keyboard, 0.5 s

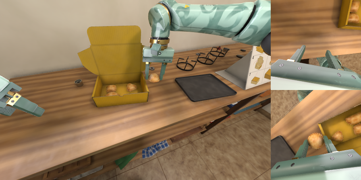R 84 244 331, -1 99 -14, -100 0 7, 52. L -296 206 129, -3 99 17, 100 3 -1, 70. Base. Camera 366, 0 70 71, 100 0 0

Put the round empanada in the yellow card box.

R> a85 f8 s15 q11 x4
